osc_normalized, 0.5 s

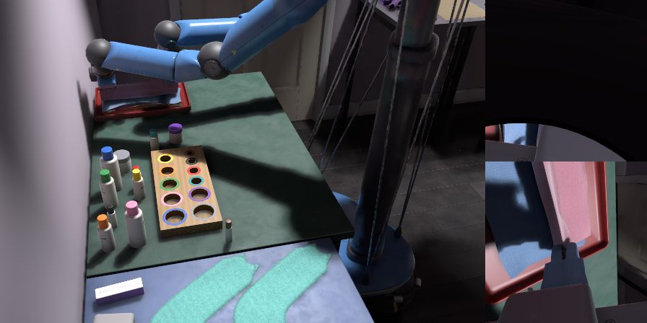R 588 117 879, 30 -40 -87, 51 -70 50, 2. L 738 231 879, 39 -52 -76, 45 -62 65, 2. Base. Camera -150 1286 1565, 30 -74 -60, -92 -38 1

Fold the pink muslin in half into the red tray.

[-0.082, 0.109, -0.128, 0.000, 0.000, 0.000, 0.97, -0.078, 0.107, -0.123, 0.000, 0.000, 0.000, 1.00, 0.000, 0.000, 0.000]
